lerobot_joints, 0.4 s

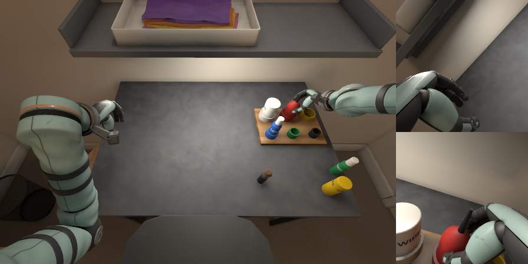R joints 84 69 -122 79 73 2 77, 576 -370 83, 7 44 -89, 97 -25 -4, 34, tips 13 13 104, 17 60 105, 4 60 105. L joints 19 8 0 144 69 -154 75, 396 213 220, 7 0 -100, -100 1 -7, 29, tips 13 -19 104, 18 -60 105, 3 -60 105. Torso joints 253. Base. Head 0 52. Camera 126 -1 625, 52 0 -85, 0 -100 0
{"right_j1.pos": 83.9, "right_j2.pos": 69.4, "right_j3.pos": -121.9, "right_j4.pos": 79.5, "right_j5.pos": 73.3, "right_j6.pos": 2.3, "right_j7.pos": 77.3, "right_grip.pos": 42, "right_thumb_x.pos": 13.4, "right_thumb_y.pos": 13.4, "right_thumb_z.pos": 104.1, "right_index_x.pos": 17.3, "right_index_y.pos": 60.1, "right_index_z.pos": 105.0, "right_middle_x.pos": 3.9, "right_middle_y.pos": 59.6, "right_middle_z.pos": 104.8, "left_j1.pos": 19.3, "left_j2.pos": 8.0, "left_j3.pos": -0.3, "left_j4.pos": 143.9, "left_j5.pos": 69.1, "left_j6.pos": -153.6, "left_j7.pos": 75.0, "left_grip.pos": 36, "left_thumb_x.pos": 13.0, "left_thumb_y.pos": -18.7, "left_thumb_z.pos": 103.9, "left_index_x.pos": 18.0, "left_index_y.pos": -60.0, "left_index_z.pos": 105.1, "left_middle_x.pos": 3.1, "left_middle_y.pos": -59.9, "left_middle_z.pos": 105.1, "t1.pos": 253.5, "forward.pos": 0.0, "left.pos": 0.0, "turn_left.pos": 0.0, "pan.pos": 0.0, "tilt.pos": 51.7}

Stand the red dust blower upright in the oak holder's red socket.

{"right_j1.pos": 82.2, "right_j2.pos": 68.8, "right_j3.pos": -120.5, "right_j4.pos": 78.5, "right_j5.pos": 73.3, "right_j6.pos": 2.2, "right_j7.pos": 76.7, "right_grip.pos": 23, "right_thumb_x.pos": 13.8, "right_thumb_y.pos": 31.0, "right_thumb_z.pos": 101.2, "right_index_x.pos": 17.5, "right_index_y.pos": 49.4, "right_index_z.pos": 102.8, "right_middle_x.pos": 3.2, "right_middle_y.pos": 52.7, "right_middle_z.pos": 102.9, "left_j1.pos": 19.3, "left_j2.pos": 8.0, "left_j3.pos": -0.3, "left_j4.pos": 143.9, "left_j5.pos": 69.1, "left_j6.pos": -153.6, "left_j7.pos": 74.9, "left_grip.pos": 36, "left_thumb_x.pos": 13.2, "left_thumb_y.pos": -18.6, "left_thumb_z.pos": 103.9, "left_index_x.pos": 18.0, "left_index_y.pos": -60.1, "left_index_z.pos": 105.0, "left_middle_x.pos": 3.2, "left_middle_y.pos": -59.7, "left_middle_z.pos": 105.2, "t1.pos": 253.5, "forward.pos": -0.1, "left.pos": 0.0, "turn_left.pos": 0.0, "pan.pos": 0.0, "tilt.pos": 51.7}
